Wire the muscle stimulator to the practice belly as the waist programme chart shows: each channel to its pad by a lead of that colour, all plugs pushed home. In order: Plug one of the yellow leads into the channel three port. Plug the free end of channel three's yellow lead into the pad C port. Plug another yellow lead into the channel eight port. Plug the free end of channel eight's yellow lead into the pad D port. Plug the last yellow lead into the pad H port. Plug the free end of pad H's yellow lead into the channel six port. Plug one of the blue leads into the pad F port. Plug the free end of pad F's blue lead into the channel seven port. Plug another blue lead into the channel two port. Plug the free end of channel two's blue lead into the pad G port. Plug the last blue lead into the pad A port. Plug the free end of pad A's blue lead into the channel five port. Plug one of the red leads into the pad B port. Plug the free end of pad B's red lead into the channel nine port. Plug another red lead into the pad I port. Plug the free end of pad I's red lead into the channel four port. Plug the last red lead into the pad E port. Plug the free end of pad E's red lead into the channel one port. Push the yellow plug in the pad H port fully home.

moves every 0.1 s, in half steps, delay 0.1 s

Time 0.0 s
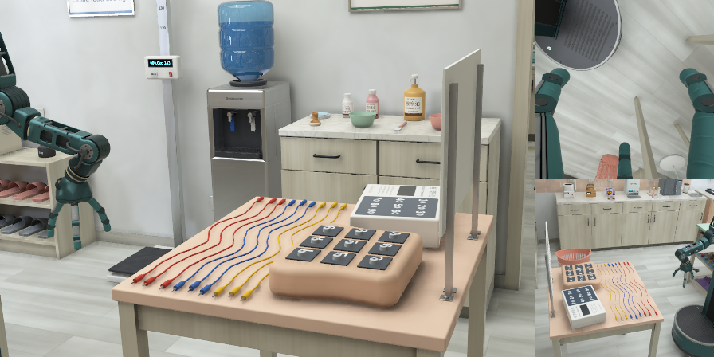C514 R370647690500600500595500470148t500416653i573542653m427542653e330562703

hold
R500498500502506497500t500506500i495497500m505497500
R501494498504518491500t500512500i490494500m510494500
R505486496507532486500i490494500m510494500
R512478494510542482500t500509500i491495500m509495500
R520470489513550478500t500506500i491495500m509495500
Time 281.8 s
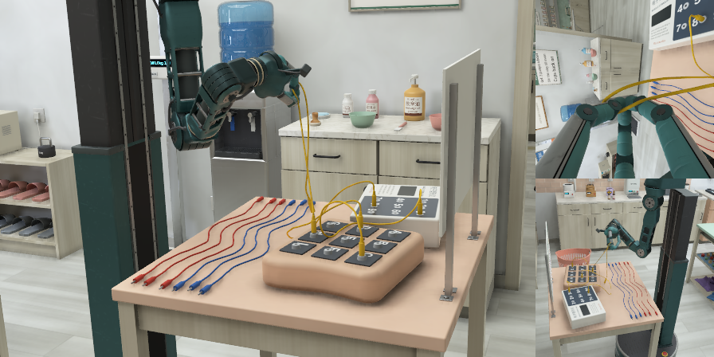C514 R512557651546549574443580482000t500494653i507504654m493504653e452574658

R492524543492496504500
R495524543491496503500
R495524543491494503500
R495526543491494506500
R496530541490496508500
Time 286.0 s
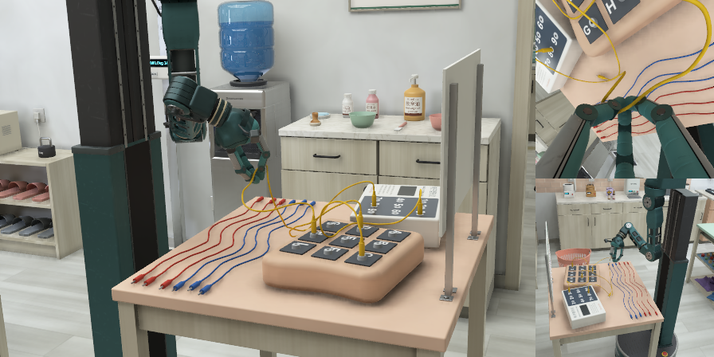C514 R490595627534591523406534507000t500494653i507504654m493504653e448574676

R510470531515502489500
R509470533515502489500
R509470533514500490500
R509470533514500490500
R506470533517498490500
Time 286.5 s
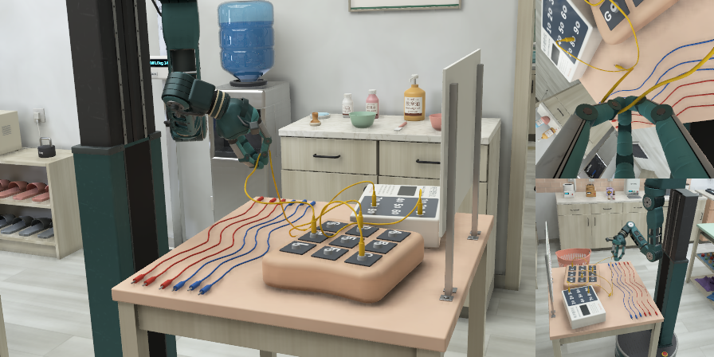C514 R493587636543584534410541512000t500494653i507504654m493504653e449573678

R506472533517498490500
R506472533517496490500
R505472535517492490500
R505474535517490490500
R505474535517490490500
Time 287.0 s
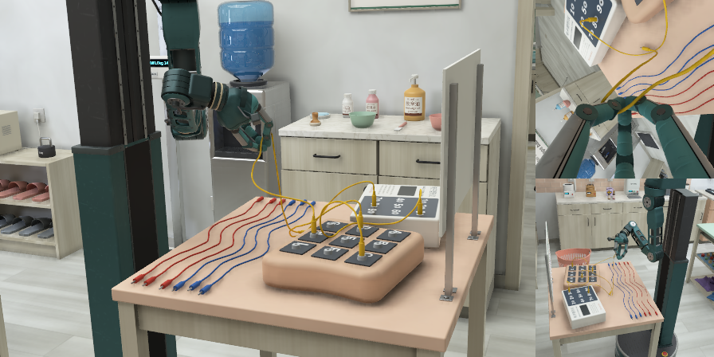C514 R494578646548573549413548515000t500494653i507504654m493504653e449573680

R508476535517488490500
R509476536515486489500
R512476535511486488500
R515476535508486488500
R517476536506486487500
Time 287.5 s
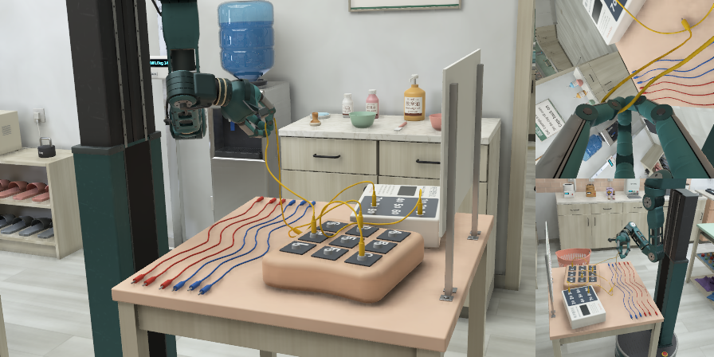C514 R497572655548562561416554511000t500494653i507504654m493504653e447573681

R517478531506488487500
R511486520
hold
hold
hold
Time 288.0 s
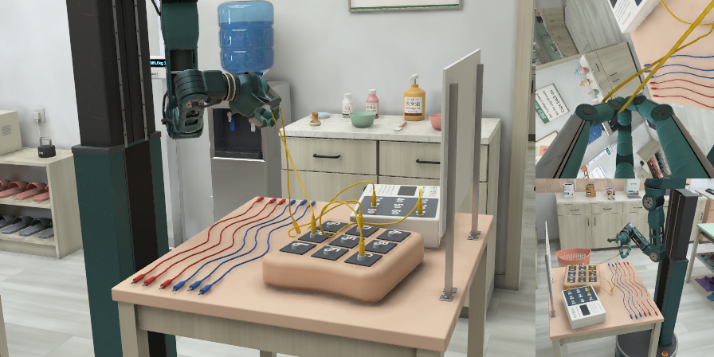C514 R500569660548557567419559508000t500494653i507504654m493504653e445572682

hold
hold
hold
hold
hold
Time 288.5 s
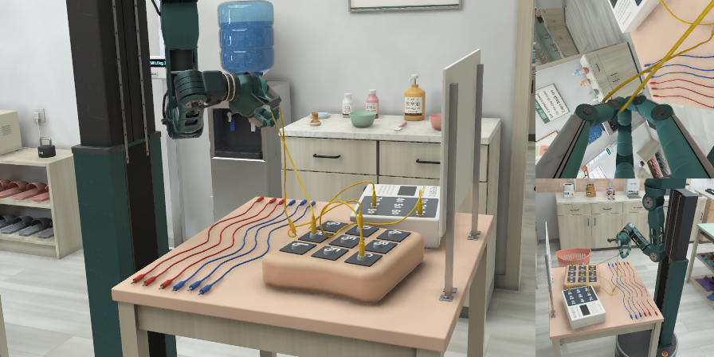C514 R500569660548557567419559508000t500494653i507504654m493504653e446572682

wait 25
R492510490498504503500
R483522479495510507500
R479526471495514511500
R480526469494514513500
R482524466494514513500
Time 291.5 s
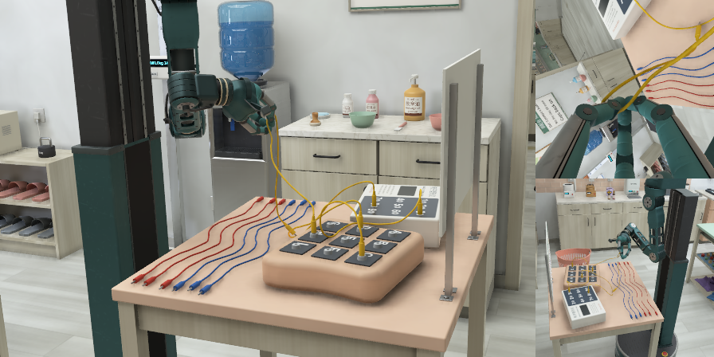C514 R496574655549562561417554513000t500494653i507504654m493504653e448572683

R483522464495516514500
R483520461495516514500
R483520464493516514500
R483520464490514515500
R486520464490512515500
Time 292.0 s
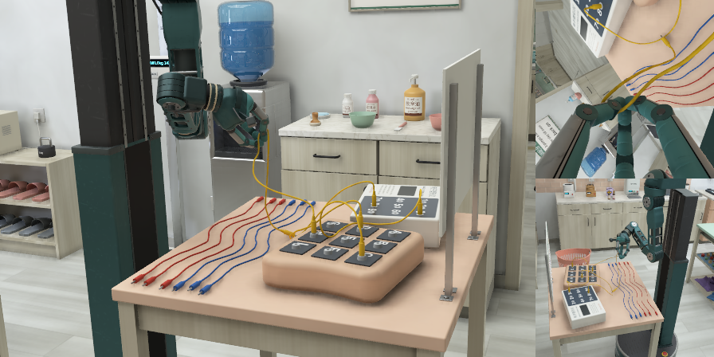C514 R491580645549571550413544522000t500494653i507504654m493504653e450573680

R487520462488512514500
R487522462486510513500
R488522465484508513500
R487522466484506513500
R487524466484504513500
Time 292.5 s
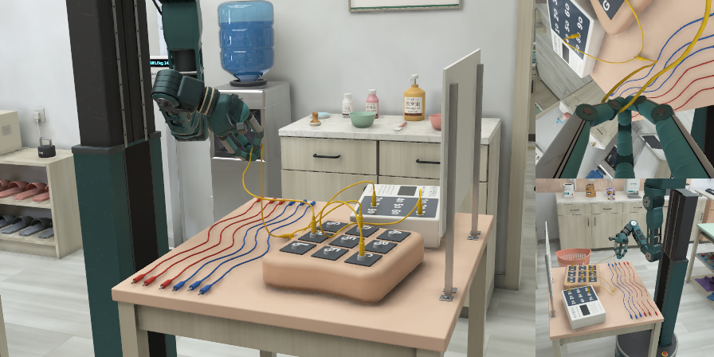C514 R488586635544582536410537525000t500494653i507504654m493504653e450573677

R488526468484502513500
R487526469484500513500
R487528469485500514500
R487530469485498514500
R486530471485496514500
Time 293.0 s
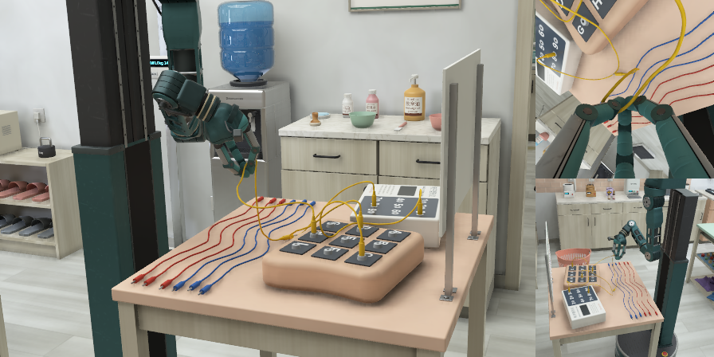C514 R484593626533591524406529520000t500494653i507504654m493504653e450574675

R486530471485496514500
R486530471485496514500
R485530473485496514500
R487528476486496513500
R491518484492498509500
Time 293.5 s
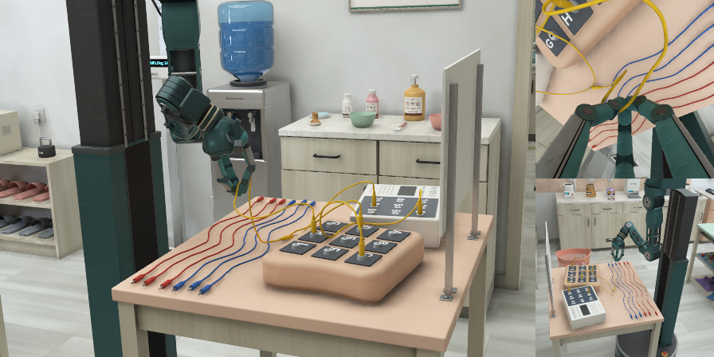C514 R480602618521597513403519514000t500494653i507504654m493504653e449574674

hold
hold
hold
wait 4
R486506500497504508500
R468510500491506516500
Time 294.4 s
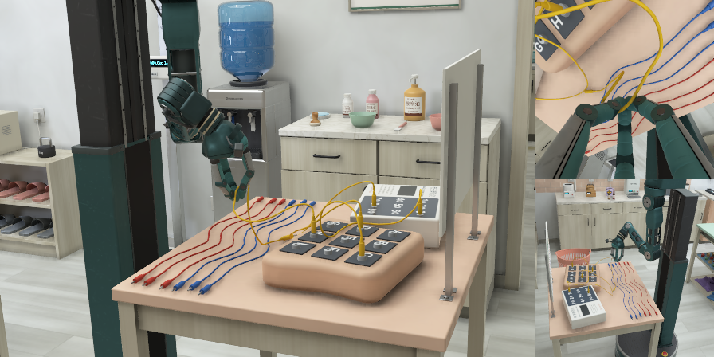C514 R479603617519598512402517513000t500494653i507504654m493504653e449574674

R460512501491506520500
R462514503491506520500
R463516501492506519500
R464518499494506520500
R464520502495504521500
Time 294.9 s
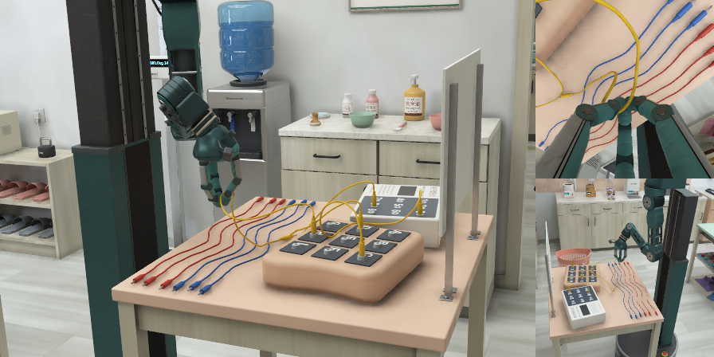C514 R469606617502600503402501518000t500494653i507504654m493504653e449573680

R466520503495502521500
R466522503497502522500
R467524502497502522500
R469524503497500522500
R471522504498500520500
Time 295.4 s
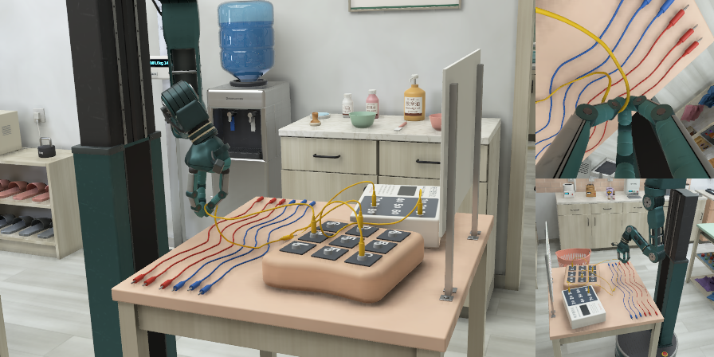C514 R459612618483598500404483521000t500494653i507504654m493504653e448572684

R481514504
R493504500499500504500
hold
hold
R500500500
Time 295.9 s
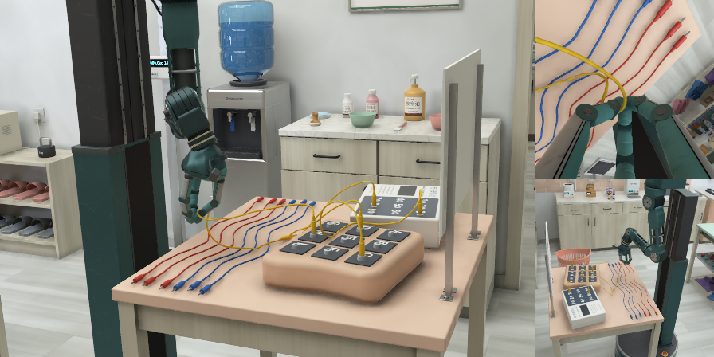C514 R456615618475597500405476521000t500494653i507504654m493504653e447572685

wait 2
R492500497501500503500
R483498496501502506500
R480498494502502508500
R480498494502500508500
R477498494502500508500
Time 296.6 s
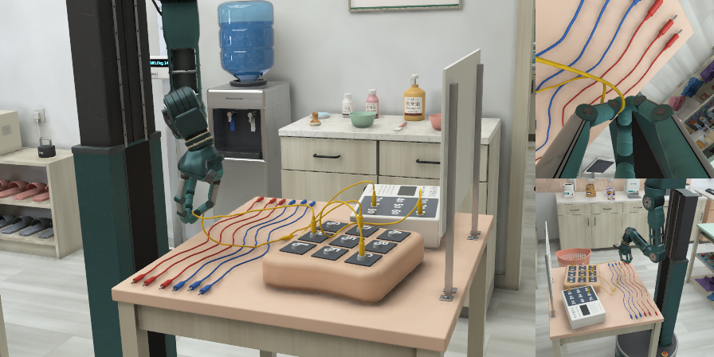C514 R452614617470596501407471521000t500494653i507504654m493504653e448572684

R479498495502500508500
R488498496
hold
hold
hold
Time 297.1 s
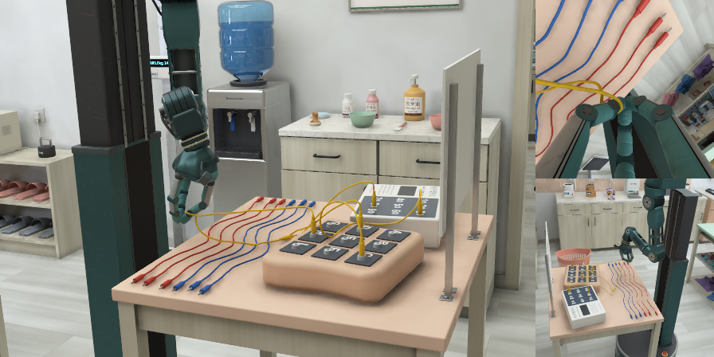C514 R449614616467594501408467521000t500494653i507504654m493504653e448572682

hold
hold
R498494489
R499488477
R499486473
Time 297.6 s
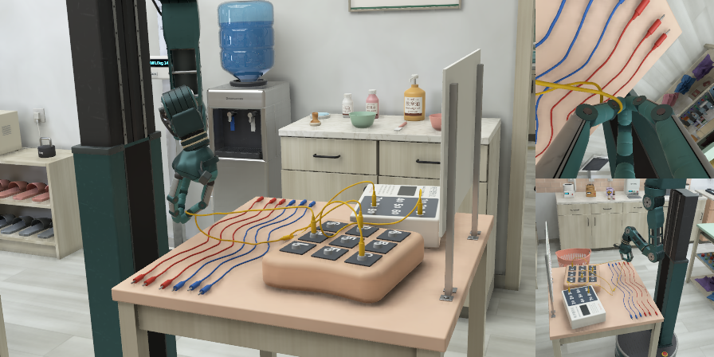C514 R449613614467594501408467521000t500494653i507504654m493504653e449573680

R498486472
R498486472
R498486474
R500490483
hold
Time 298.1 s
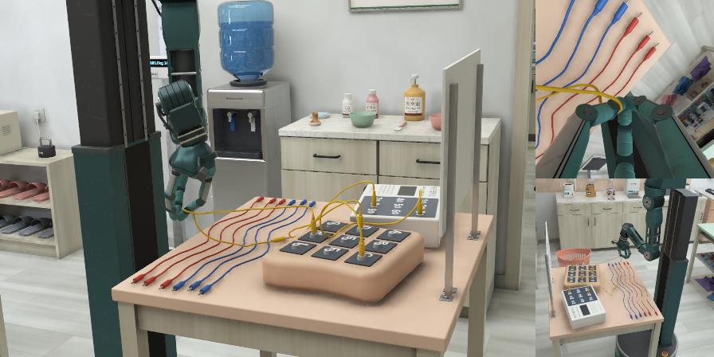C514 R448610607467594501408467521000t500494653i507504654m493504653e449574671

R500500500
hold
hold
hold
hold
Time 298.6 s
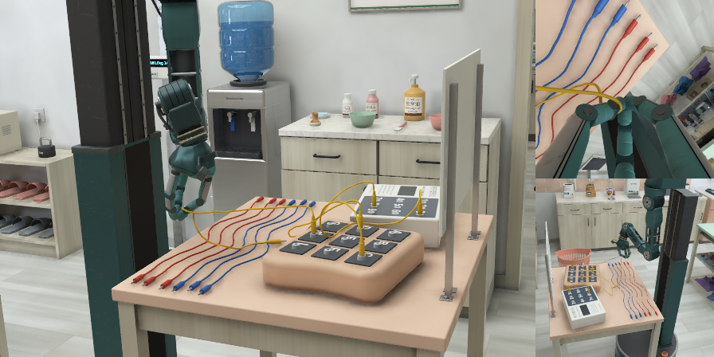C514 R448610607467594501408467521000t500494653i507504654m493504653e449574671

hold
R508514491500502493500
R519530484500502486500t500512494i485491490m513493492
R522536479498502482500i484491490m513492492
R522538479497504483500
R521538480499504484500
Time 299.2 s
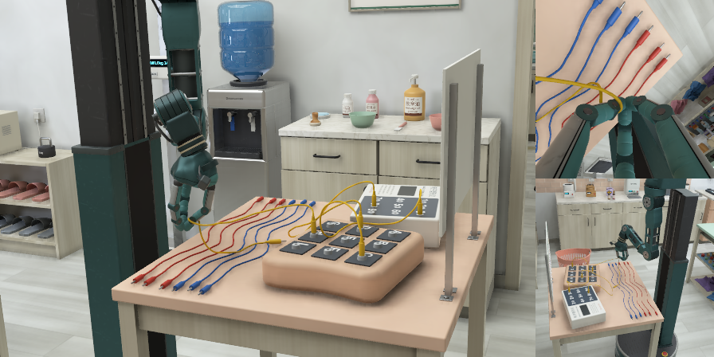C514 R453617603478597501405478523000t500494653i506504654m493504653e449574670

R519540484499504484500
R517542485499504484500
R517544490499502487500
R517544490499502487500t500505496i491495493m507496495
R513540492501504488500t500492498i504502497m495503498
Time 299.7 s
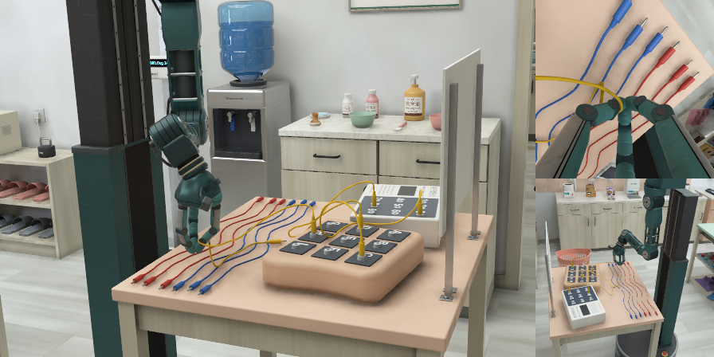C514 R458628600490599502404490526000t500494653i507504654m493504653e450574669

R506524495t500485500i513507499m487507500
Rt500483500i513508500m487508501
R502502501498500499500t500485500i511506501
R502500501t500490499
hold
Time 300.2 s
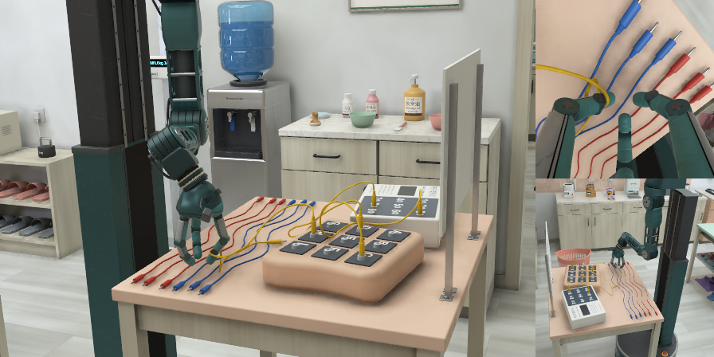C514 R459631599493600502404493527031t500474652i519511653m480511653e450574669

R503496499
R519486494t500500501
R534472490t500502501
R540458489t500503501
R537450489t500503500
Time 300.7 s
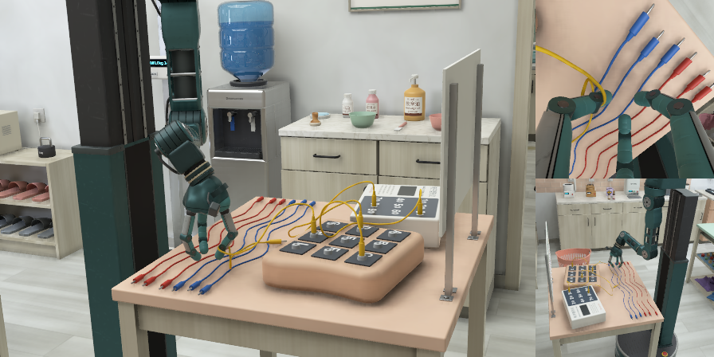C514 R465626598493600502404493527032t500473653i520512653m480512653e449574667

R534446490t500503500
R531450490
R521470495t500502500
hold
hold
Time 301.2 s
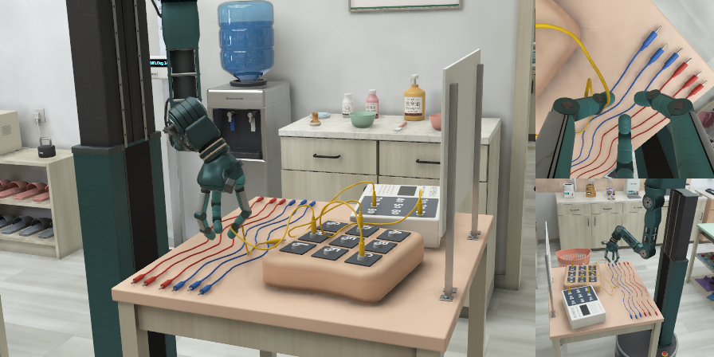C514 R471616596493600502404493527030t500477653i520512653m480512653e449574663

R499500502t500501500
hold
R503502507499496497500t500504500i496498500m504498500
R509506526502488490500t500503499i495497498m505497498
R516510550504480481500t500501500i499499500m502499500
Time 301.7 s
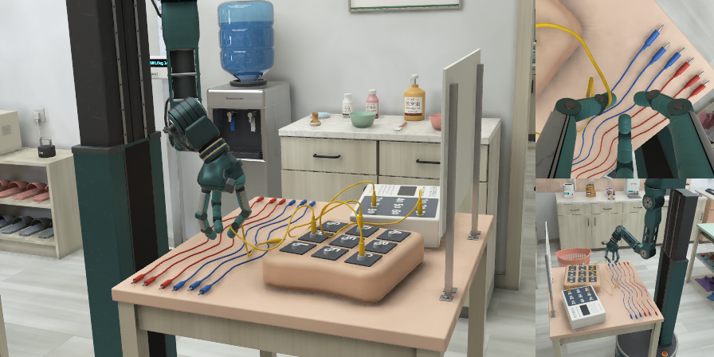C514 R472617598496600502403496524024t500480652i518510652m482510653e449574665

R525514576503470471500t500501499i498499499m502499499
R532518595503464463500t500505499i495497498m506497498
R537520608502460458500t500499500i500500501m501500500
R541520613502458455500t500502499i496498498m504497498
R540518608501460457500t500498501i502501501m497501501
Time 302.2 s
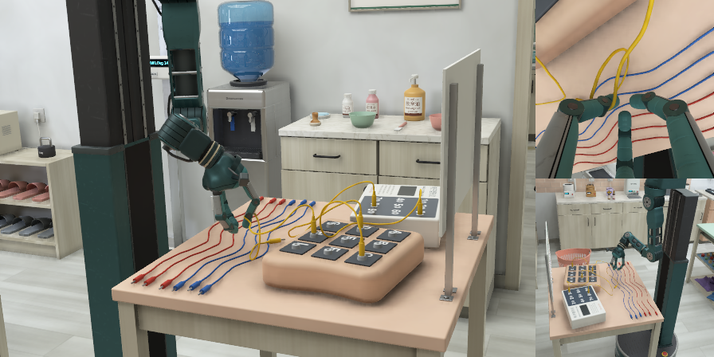C514 R481621623528596508405529492018t500482651i515509652m486508651e450572683

R532516590502468462500
R524516560500476468500t500499502
R515512535499482477500t500499501
R507506515
hold
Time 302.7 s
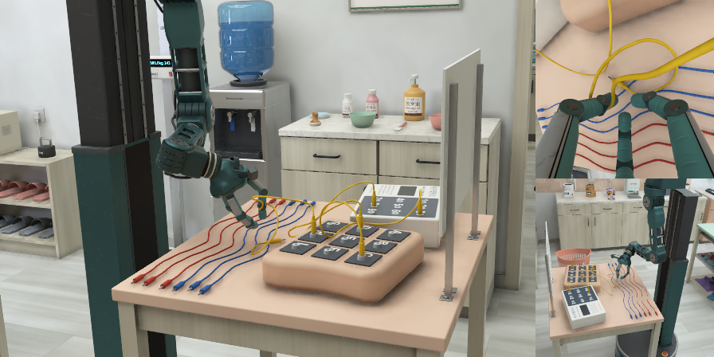C514 R488624638548586515418550473021t500481653i516509652m484509652e452570689

hold
R515490506505500486500t500498500i502501500m498501500
R531478514509498472500t500492500i507504501m493504501
R539472517510498468500t500484500i512507501m489506501
R540470516511500466500t500484499m490506500
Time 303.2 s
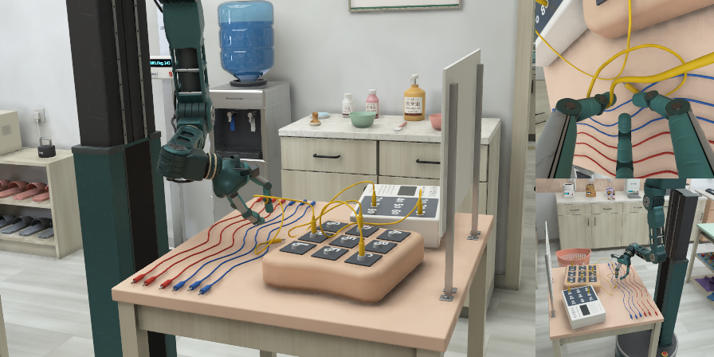C514 R493620641560577520427563475034t500473653i521512653m479512653e452571689

R539470517513500468500t500487499i507504500
R536474515512500469500
R523484509506500480500
Rt500501500
R500498500t500502500
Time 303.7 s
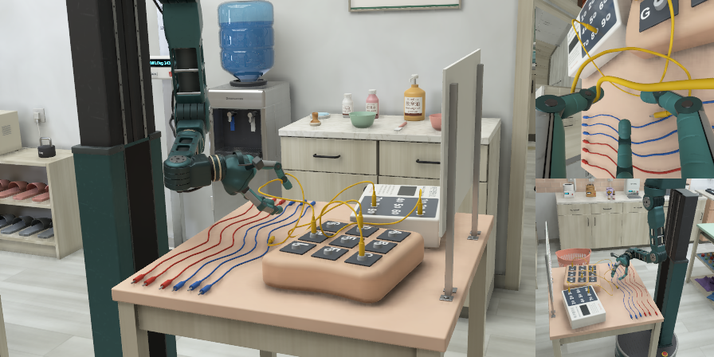C514 R501614644575562525441579481052t500461652i528516653m472516652e451571688

Rt500504500
Rt500504500
Rt500504500
Rt500503501
Rt500502501
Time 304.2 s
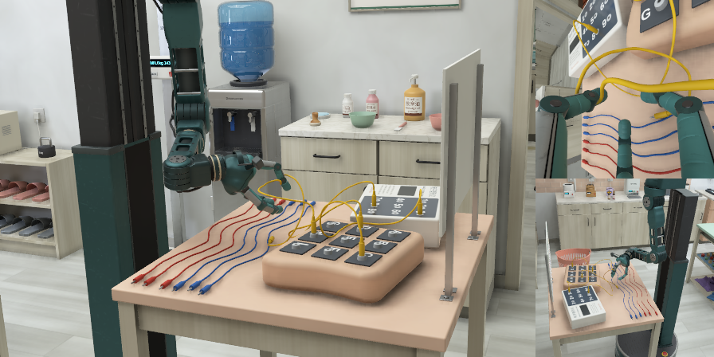C514 R501614644575562525441579481049t500467652i528516653m472516652e451571688

R500496500i497498500m502499501
R502478497503502507500t500505500i495497500m504498500
R506456492506502512500t500506500
R507446490509500516500i495497500m505497500
R507444490509500516500t500505500i495497500m504497500
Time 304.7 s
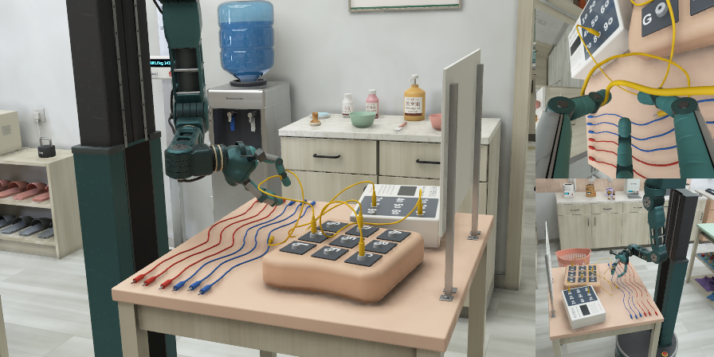C514 R502607643570566527435575484038t500473653i523513653m476514652e449571689

R505444489507502515500t500505500i495497500m504498500
R505444489507502515500t500505500i495497500m505497500
R504444488508502513500t500505500i495497500m505497500
R503444485509502511500t500505500i495497500
R500448483510502510500t500505500i495497500m505497500
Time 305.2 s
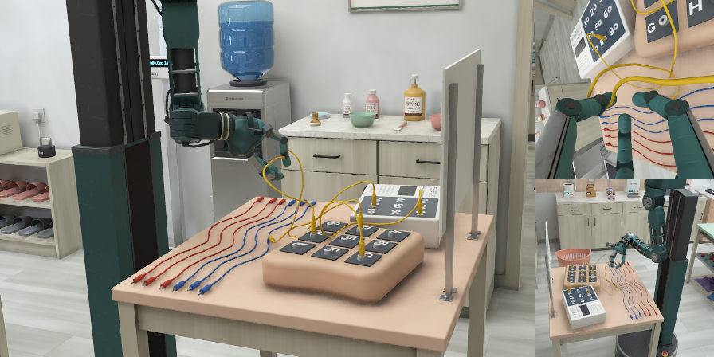C514 R502592640561573531426566490022t500481652i516509653m482510653e447572685

R499448480512502508500t500505500i495497500m505497500
R498448479512504504500t500505500i495497500m505497500
R496450478512504504500t500505500i495497500m505497500
R494452474512504504500t500505500i495497500m505497500
R493452471512506504500t500505500i495497499m505497499
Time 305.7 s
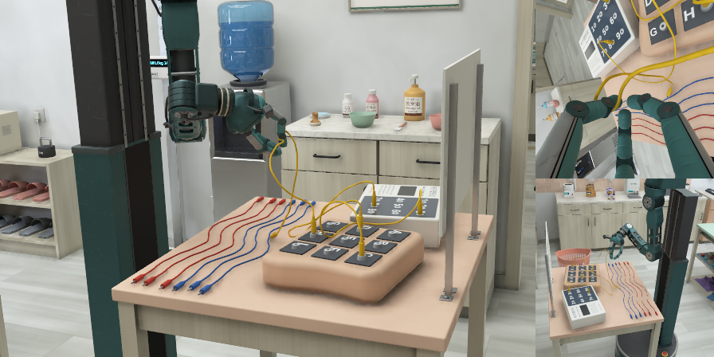C514 R501579634558573537422563499007t500488652i509505653m489506653e448574673

R490454469510508502500t500505500i494497499m505497499
R490458466508508503500t500505500i495497500m505497500
R487462462505508506500t500505500i495497500
R486464461503508507500t500506500i494496499m505497500
R485468458500510510500t500507499m507496499
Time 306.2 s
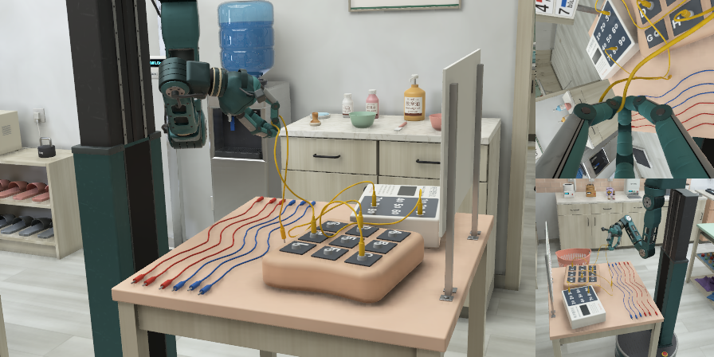C514 R498568624558573537420559509000t500492654i507504655m492504654e450574658

R484470457498512510500t500505497i493496496m505497497
R480474455496514512500t500510495i488493493m511494494
R479480454496516512500t500512494i485491491m514492492
R477486452494518513500
R474492453491520516500m513492492
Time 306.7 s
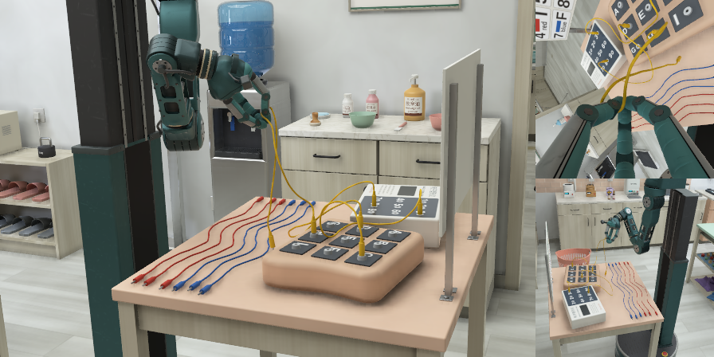C514 R493562612554580527416550518000t500493654i506504655m494504655e449572645

R473496455490524518500
R472502456492526519500
R472508456492526519500
R471512458490526518500
R471512461490528518500
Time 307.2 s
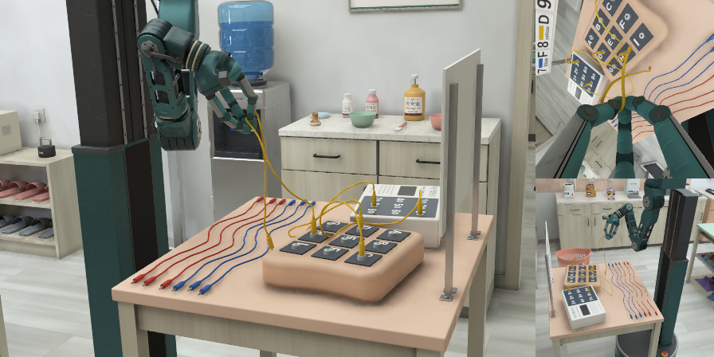C514 R485563600544589510414539534000t500493655i506504655m494504655e448571640

R473512465491526516500
R484508477
R494504491498506503500
hold
hold
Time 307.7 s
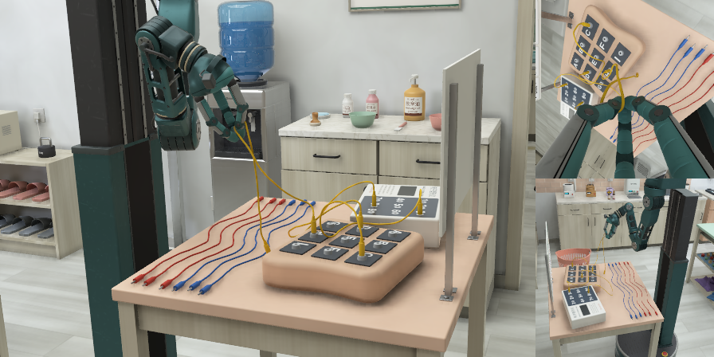C514 R481565594538592501417534544000t500493655i506504655m494504655e448571640

hold
hold
hold
hold
hold
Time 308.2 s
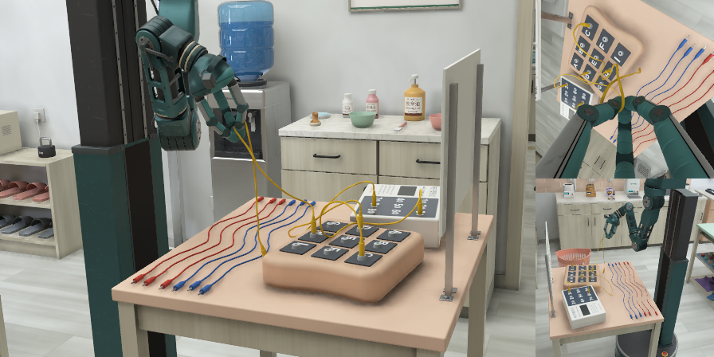C514 R481565594538592501417534544000t500493655i506504655m494504655e448571640

hold
hold
hold
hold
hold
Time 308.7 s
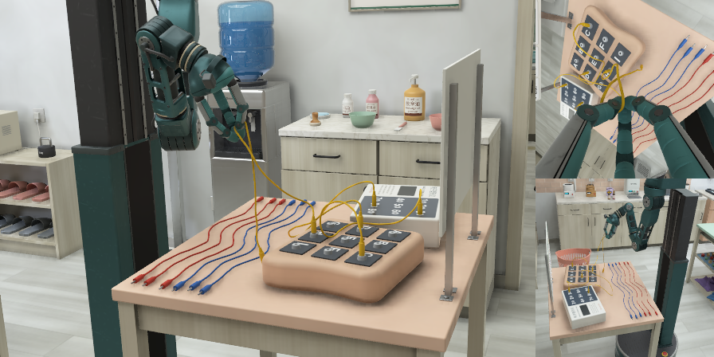C514 R481565594538592501417534544000t500493655i506504655m494504655e448571640

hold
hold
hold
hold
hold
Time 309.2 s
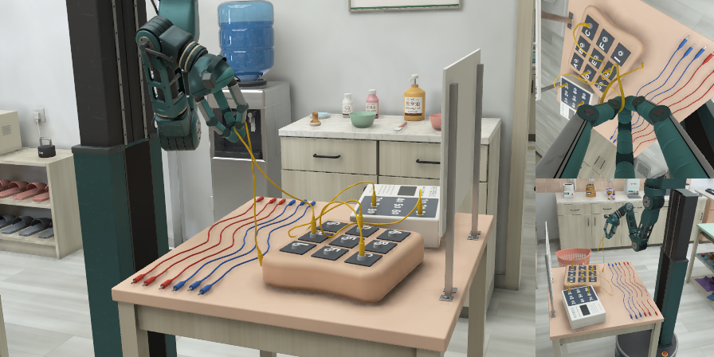C514 R481565594538592501417534544000t500493655i506504655m494504655e448571640

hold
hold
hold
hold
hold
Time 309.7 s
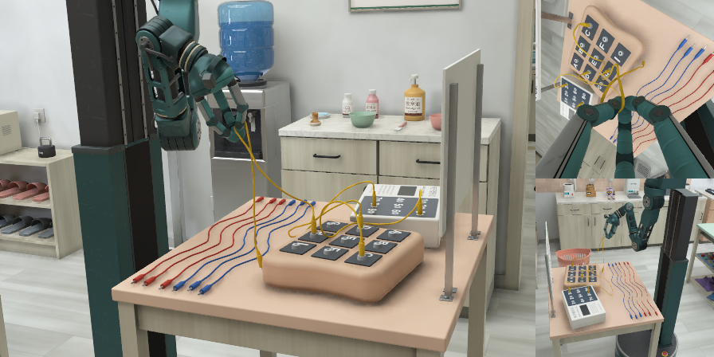C514 R481565594538592501417534544000t500493655i506503655m494504655e448571640

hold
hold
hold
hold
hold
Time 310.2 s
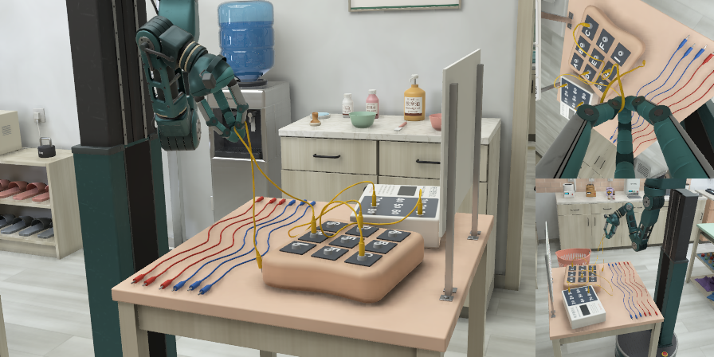C514 R481565594538592501417534544000t500493655i506504655m494504655e448571640

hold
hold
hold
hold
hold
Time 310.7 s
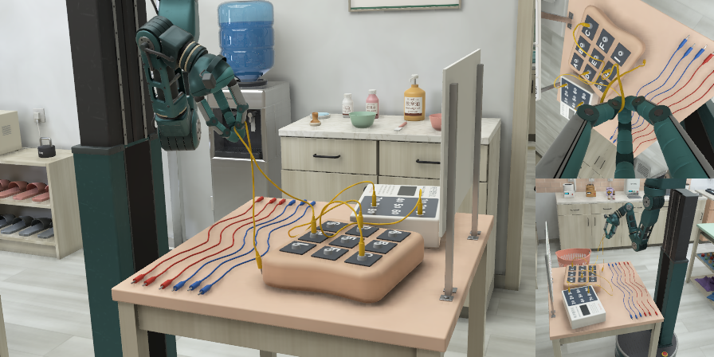C514 R481565594538592501417534544000t500493655i506504655m494504655e448571640

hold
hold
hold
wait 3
R501514516500496500500
R503528534500492500500
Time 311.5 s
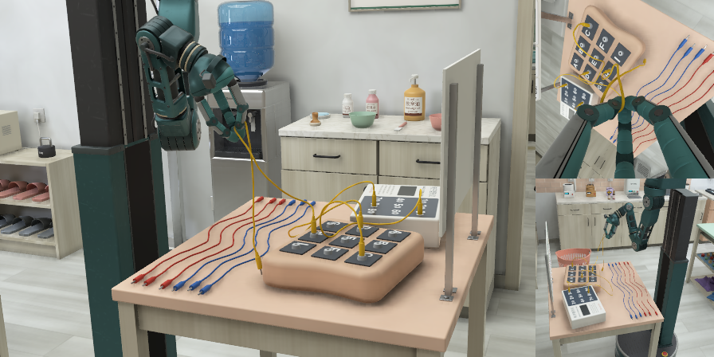C514 R482566595538592501416534543000t500493655i506504655m494504655e448572642

R506534543500490500500
R508530545501488498500
R511526547502486497500
R511524547503484495500
R514522546505484496500
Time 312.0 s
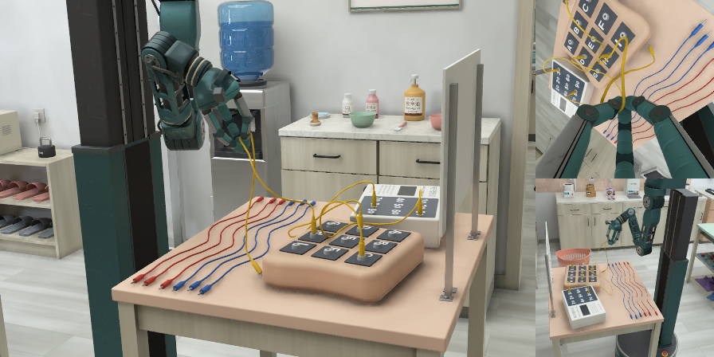C514 R484574607539592507412535533000t500493655i506504655m494504655e449574656

R515522545506484495500
R517522546506484495500
R517522546507486493500
R518524544507488493500
R518526541506488495500
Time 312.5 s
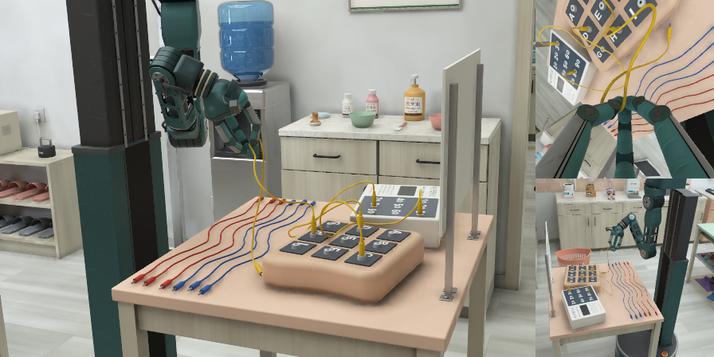C514 R488580620543589518411538524000t500493655i506504655m494504655e449574667

R519530540507488497500
R519532540507488497500
R520532538507488497500
R519532535506486499500
R519534535506484502500
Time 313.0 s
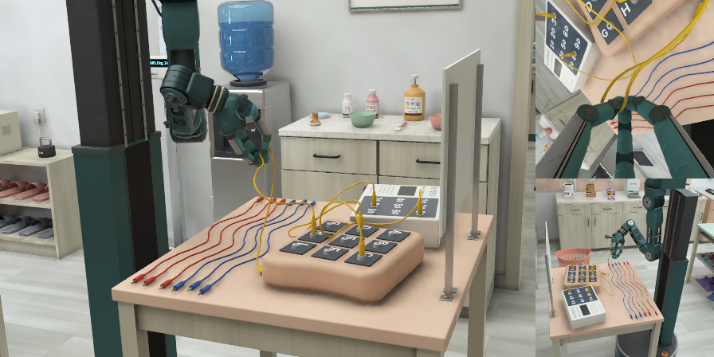C514 R493588630541587527409539515000t500493655i506504655m494504655e448574676

R519536535506482502500
R520536534503480502500
R522536532501478506500
R522536532500476507500
R522536532498474506500
